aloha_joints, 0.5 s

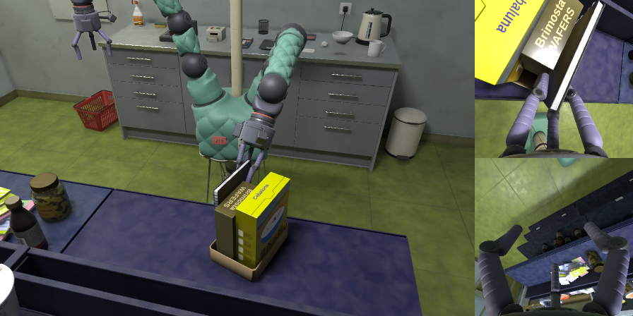R joints 17 -7 9 81 -19 91 -19, 375 -436 322, 0 0 -100, 0 100 0, 102. L joints -2 31 28 43 -6 43 -143, 797 166 173, 58 -23 -78, 43 -73 53, 21. Torso joints 265. Camera 1507 288 743, -80 -15 -57, -18 98 -1
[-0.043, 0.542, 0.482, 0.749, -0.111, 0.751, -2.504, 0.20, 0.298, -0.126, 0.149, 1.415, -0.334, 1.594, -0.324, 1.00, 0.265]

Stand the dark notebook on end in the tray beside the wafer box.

[-0.039, 0.535, 0.494, 0.761, -0.107, 0.731, -2.509, 0.00, 0.297, -0.125, 0.149, 1.415, -0.334, 1.594, -0.323, 1.00, 0.265]
